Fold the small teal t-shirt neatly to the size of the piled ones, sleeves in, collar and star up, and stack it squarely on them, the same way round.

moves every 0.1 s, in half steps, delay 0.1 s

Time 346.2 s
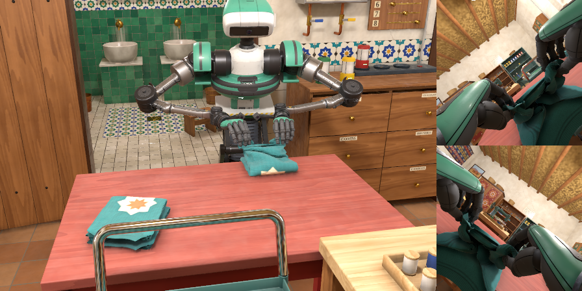C521 R527644626533565431535424445002t516543623i521559626m504560625r488554621l472556609e423619702 L559644631498565424509576564000t515453622i522441626m504445625r488448621l472447609e643616708

R498522510479500495500 L498522510479500495500
R499522508481500495500 L496522510481500495500
R499518508482500497500 L499520508483500495500
R497516508484500498500 L499518508486500496500
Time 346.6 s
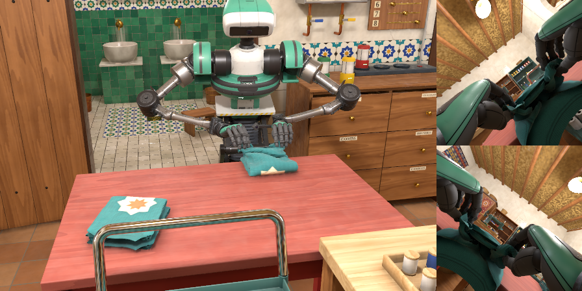C521 R526648628535553423533416457002t516543623i521559626m504560625r488554621l472556609e424625706 L558648633500553415512584553000t515453622i522441626m504445625r488449621l472447609e641621709

R499510504 L497508506490500498500
R500504502496500499500
L500500500
hold
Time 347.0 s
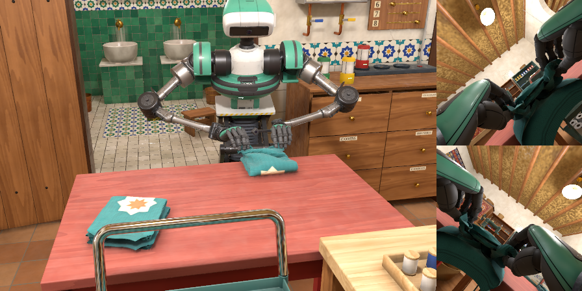C521 R526649628536550421532414460001t516543623i521559626m504560625r488554621l472556609e424626707 L558649633501550413512586549000t515453622i522441626m504445625r488449621l472447609e640622709

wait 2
Rt500508497 Lt501495498m500502499l500499500
R502500500498500500500t500501499i500495498m500498499r500503500l500503500 L498498500498500500500t501502501i499506498m500500499r500497501l500497500
Rt499492501i500500499m500501500r500506500l500507500 L496498499t500511502i499500499m500495500r500492500l501494500
R502500502498500500500t499491501i500501500r500506500 L496500501498500500500i499501499m500497500r500493500l500494500
R499498504496500497500t499488501i500506500m500505500r500507500l500507500 L498498502496500499500t500516502i499494500m500491502r500492500l500492500
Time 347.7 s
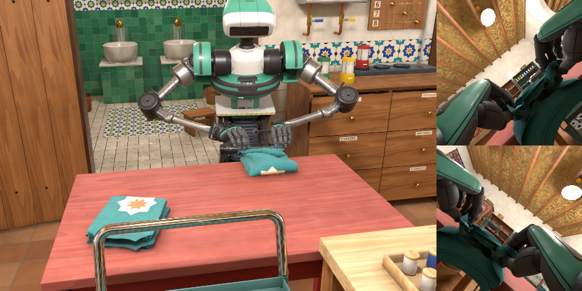C521 R527649628536549420532414461006t515539623i521559625m504560625r488558621l472560609e425626707 L558649633501549413512587549003t515459623i521441626m504443624r488444621l472442609e640622709

R499498506496500497500t500493501i500504501m500502501r500504500l500503500 L497498504t500508501i500497500m500495501r500496500l500495500
R497498506496502497500t500493500i500506500m500505500r500506500l500506500 L495496505494502501500t500508501i500492500m501490501r500493500l500492500
R497498506494502497500t500498500i500502500m500502500r500503500l500503500 L495496507494502501500t500501500i500497499m501495500r500497500l500497500
R499498506t500495500i500505500m500505500r500506500l500506500 L497498506494500501500t500505500i499492499m501491500r500493500l500493500
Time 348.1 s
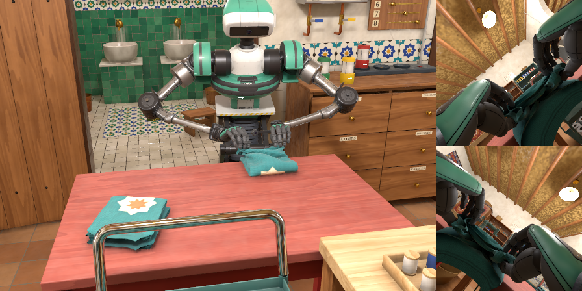C521 R526649629536547419530412463019t515529624i521564625m504564626r488564621l472565609e425627707 L557649634500546411513588546019t515470625i521436626m504436625r488437621l472435609e640623709

R499498506496500497500t500498500i500502500m500502500r500502500l500502500 L497498506496500501500t500502500i500496499m500496500r500498500l500498500
R498496510495500495500t500494500i500506500m500506500r500506500l501506500 L496498512494502501500t500507500i500492500m500491500r500493500l500493500
R496498516493500495500t500498500i500502500m500502500r500502500l501502500 L495498517492502501500t500504500i500495500m499495500r500497500l500496500e498500500
R495498519491500495500t500494500i500506500m500506500r500506500l500506500 L495498519490502502500t500507500i500492500m500492499r500493500l500493500
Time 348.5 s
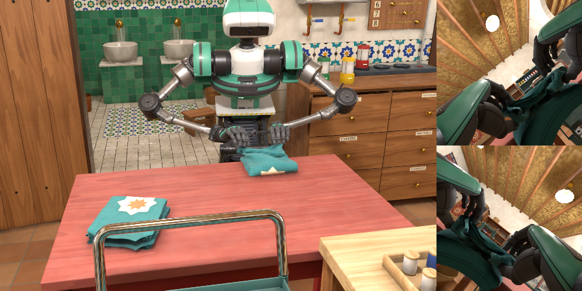C521 R526648631537542417528410466030t515524624i521570625m504569625r488570621l472572609e424628709 L556648636499542409512590542034t515476625i521427625m505426625r488430622l472428609e639624709

R495498519491500495500t500498500i500502500m500502500r500502500l500502500 L495498519490502502500t500504500i500495500r500496500l500496500
R495500517491500495500t500493500i500506500m500507500r500506500l500506500 L495500519492502501500t501506500m500497500r500494500l500494500
R497498518493500495500m500505500l500505500 L495498517492502501500i500501501m500501501
R498498512i500504500l500504500 Ll500498500
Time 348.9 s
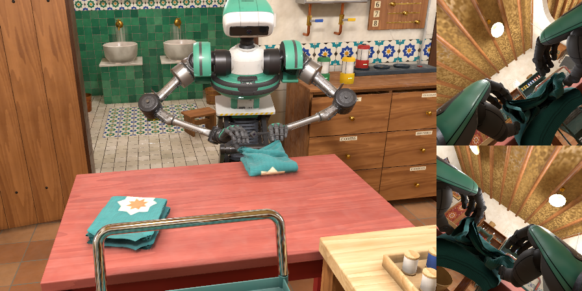C521 R525647635538535415524407473041t515519624i521575625m504575625r488575622l473577609e424628711 L555647640497536407512593535046t515482625i521421625m504420625r488424622l472421609e639625710

R499500506498500498500 L499500504496500501500t500501500m500502500
R500500500
L500500500500500500500
hold
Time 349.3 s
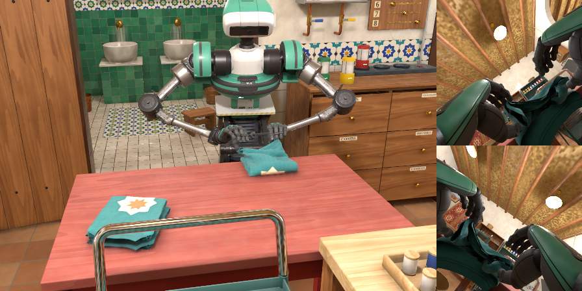C521 R525647636539534414523406474046t515516624i521577625m504577625r488577622l473580609e424629711 L555647640497533406511594533046t515483625i521423626m504422625r488422622l472420609e638625710

hold
R500500502 L500500502
R499500508r500501500 L499500508t500501500l500499500
R496502516498500500500l500501500 L498502514498500500500i500499500r500499500
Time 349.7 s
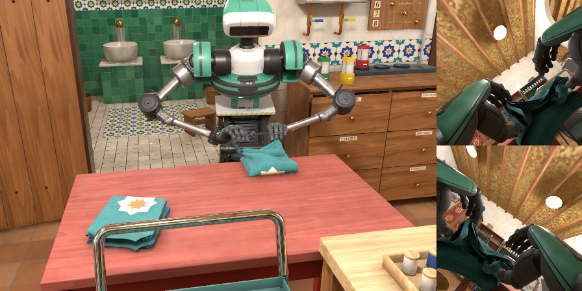C521 R525647636539534414523406474046t515516624i521577625m504577625r488577622l473580609e424629711 L555647641497534406511594533046t515483625i521423626m504422625r488422622l472420609e638626710

R495502517496500499500 L495504517496500499500
R497504518496500499500t500499500i500501500m500501500r500501500 L495504519496500499500m500499500
R497502518496500499500 L495502517496500499500
R495504517496500499500t500497500i500503500m500503500r500502500l500502500 L495504517496500499500t500502500i500498500m500497500r500498500l500498500
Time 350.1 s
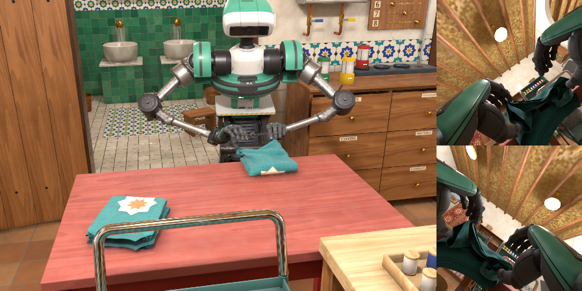C521 R524648639539532413523406476047t515516624i521578625m504578625r488578621l472580609e423629713 L554648644497531405511594531047t515484625i521422626m504422625r488422621l472420609e638627711

R496506514494500497500r500503500l500503500 L496506514494500501500t500503500i500497500r500497500l500497500
R496508510493500495500 L498508512491502503500i500498500r500498500
R497508508493500493500t501496500i500504500m500503500r500504500l500503500 L499506508490502502500t500504500i500496500m500496500r500496500l500496500
R497508508493500493500t501498500i500502500m500502500r500502500 L499508508490502502500t500502500i500498500m500498500r500498500l500498500
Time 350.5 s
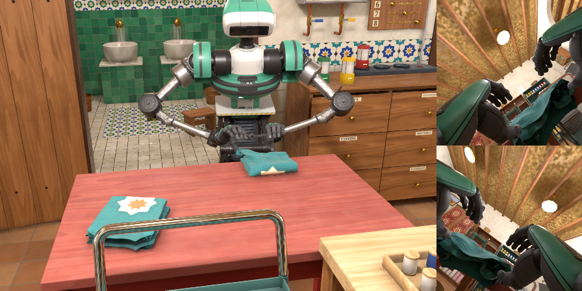C521 R523649642540527412520404480052t514513624i521580625m504581625r488581621l472583609e424630714 L553649647496527404511596526052t515487625i521420626m504419625r488419621l472417609e637629711

R499508508491498493500t500495500i500505500m500505500r500505500l500504500 L499508508491502503500t500505500i500495500m500495500r500495500l501496500
R499508508491498493500t500498500i500502500m500502500r500502500l500502500 L499510508491502503500t500503500i500498500m500498500r500498500l501498500
R497508506493500493500t500494500i500506500m500506500r500506500l501502500 L499508506490502502500t500506500i500494500m500494500r500494500l500496499
R497510504493500495500t500498500i500502500m500502500r500501500l500502500 L501510504490502502500t500503500i500498500m500498500r500498500l500498500
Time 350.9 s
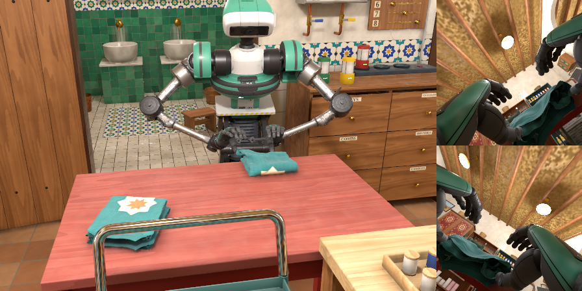C521 R523650644542519411515402486060t515509624i521585625m504585625r487585622l472587609e425632714 L553651648494520402509598519061t515491625i521415626m504415625r488415622l473412609e635631712

R499510504491500495500t500493500i500506500m500506500r500506500l501503499 L501510504490502502500t500506500i500494500m500494500r500494500l500495498e493504493
R499510504491500495500t500498500i500502500m500502500r500502500l500503499 L499510504490502502500t500503500i500497500m500497500r500497500l500498500
R500510502491500495500t500493500i500506500m500507500r500507500l500506498 L500508502490502500500t500506500i500494500m500494500r500494500l500495498
R498510502490500496500t500498500i500502500m500502500r500502500l500502500 L500510502492502501500t500503500i500497500m500497500r500497500l500497499
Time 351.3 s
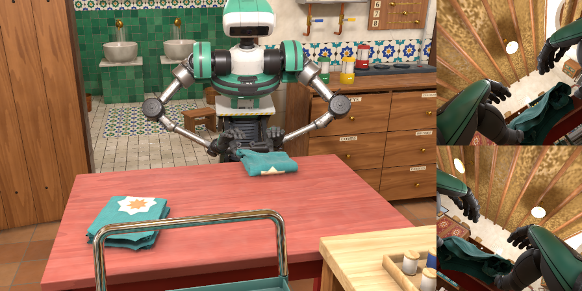C521 R523652644542513410512401491071t515504624i521590626m504590625r487590622l473590609e427634714 L553652649493513401508599512072t515496625i521410626m504410625r488410622l473408608e634632711

R500510502492500497500t500493500i500507500m500507500r500506500l500506498 L502510502492502501500t500506500i500494500m500494500r500494500l500495498
R502508500494500499500t500497500i500503500m500502500r500502500l500502499 L500508500492500499500t500504500i500497500m500497500r500496500
R502508500494500499500t500493500i500506500m500507500r500507500l499506497 L500508500494500499500t500506500i500494500m500494500r500494500l500495498
R500508500494500499500t500497500i500502500m500503500r500503500l499503498 L500508500494500499500i500497500m500496500l500497499
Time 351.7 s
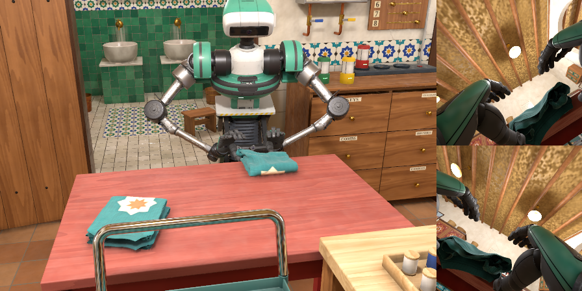C521 R523654645542507410510400497083t515498624i521596626m504595626r487596622l473595607e430636713 L553654649492506401508600506084t515503625i521404626m504404625r487403622l472403606e632633710

R500508500494500499500t500494499i499504500m500506499r500507500l499506497 L500508500494500499500t500505499i500495499m500494500r500495500l500496498
R500508500494500499500t500496500i499504500m500504500r500504500l499506497 L500508500494500499500r500496500
hold
Ri500501500
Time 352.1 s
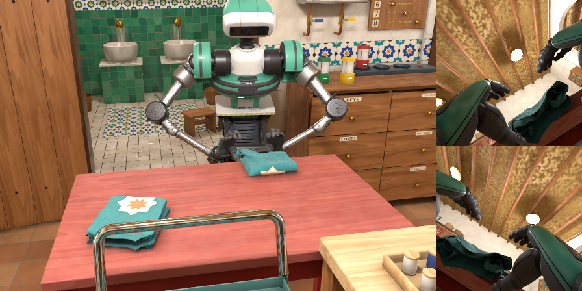C521 R523656645543502410509400502096t515491624i521602625m504602625r487603622l472598605e431637712 L553656649492502400508600502095t515508624i521398625m504398625r487397622l472398604e630634710

hold
hold
R503500492496500499500i500501500m500501500r500501500l500503498 L499504492496500499500t501501500i500499500m500499500
R509500483490500498500t500499500i500502500r500502500e517506480 L500508484490500496500l500499500
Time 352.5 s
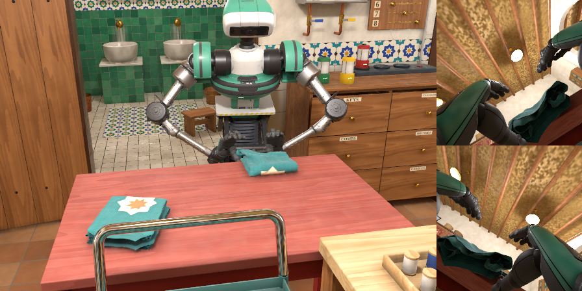C521 R523656645543502410509400502096t515491624i521602625m504603626r487603622l472600605e431637712 L553656649492502400508600501096t515509624i521398625m504397625r487397622l472398604e630634710

R509498479488500496500m500501500 L501510480488500496500t500501500m500499500r500499500
R509500479488500498500t500499500m500502500l499504498 L503510480488500498500m500499500
R509500481490500498500r500501500 L501508482488500498500t500501500i500499500m500499500r500498500l499498499
R509500481490500498500m500501500 L502508484490500498500r500499500
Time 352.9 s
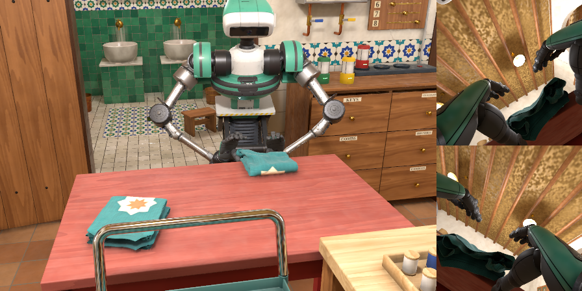C521 R525656640543494410507401510096t515490624i521604625m504604626r487605622l472601604e435639709 L553658645491494401510599493096t515510624i521396625m504396625r487396622l473399604e628636708

R507500483490500498500 L502506484492500499500
R504502484492500499500m500499500r500499500 L504504484494500499500
R504502486494500499500 L504504484494500499500
R502502486496500499500 L502502484494500499500r500501500
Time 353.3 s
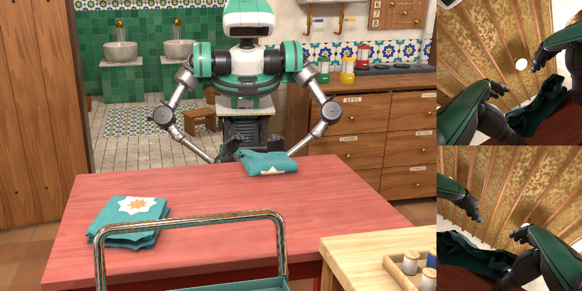C521 R526656637543488410506402516096t515490624i521604625m504604626r487605622l472603603e440640706 L554659642491488401511599487096t515511623i521396625m504396625r487395622l472397603e625637707

R502502484494500497500 L502502486494498499500i500501500
R502504484494500499500l500499500 L504502486494498499500i499500500
R504502484494500499500 L504504486494500499500t500499500i499500500
R504502486496500499500t500503501i500497501m500498500r500498500l500499501 L504502486494500497500t500498501i500503501m500503500r500502500l501502501
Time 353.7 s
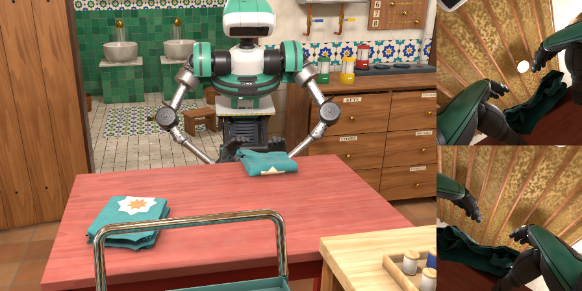C521 R527656633543483411505402521096t515490624i521604625m504604626r487604622l472602603e444642704 L555659638492483402512598482096t515510624i521395625m504396625r487396622l472397603e622638705

R503500492t500505502i500496502m500500499r500497500l500499501 L504500490t500497501i500505501m500502500
R501500496t500511503i500493502m500499500r500495500l500497502 L503496494500500500500t500491502i500507501m500503500r500505500l500504502
R498498498t500503500i500497500m500496500l500499501 L500494498t500496501i500502500m500504500l500502501
Rt500504501m500498500r500496500l500497502 L500494500t500493501i500502500m500502500r500505500l500504502
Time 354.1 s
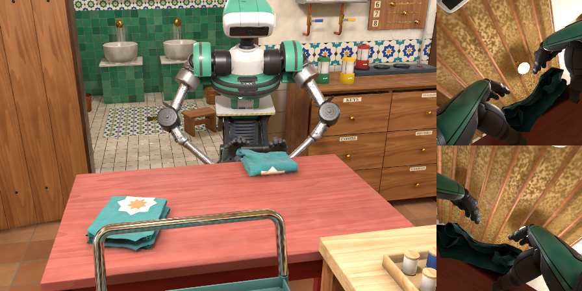C521 R527656632543483411505402521086t515498626i521595627m504602625r487600622l472600605e445642703 L555659637492482402512598481088t515503625i521403626m504400625r487400622l472400605e622637705

R500498500t500512501i500499500m500496500 L502494500t500502499i500500499m500502500r500501500l500498499
R500498498t500501499i500505498m500496500r500496500l501496502 L502494498t500499499i500503500m500505500r500505500l500501501
R500496498t500497498i500500498m500495500r500496500 L500494498t500499499i500503500r500504500l500501501
Rt500495498i501500497m500495500r500496500 L500494498t500497500i500505500m500505500r500505500l500504502
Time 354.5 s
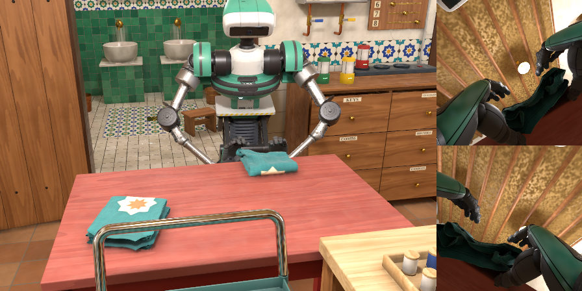C521 R527656632543483411505402521078t515503626i520593628m504598625r487596622l472597606e445642703 L555658637492482402512598481084t515503625i521404626m504404625r487404622l472401605e622637705

Rt500501499m500495500r500496500l500496502 L500494498502500500500t500496500m500505500r500503500l500504502
R498498500t500505500i500500499m500495500r500495500 L500494498t500496500i500504500m500505500r500505500
R498496498t500505500i500496500m500495500l500496502 L500494500i500504500m500505500l500504502
Rt500505500m500499500r500495500l500495501 L502494500t500496500i500504500m500505500r500505500l500504502
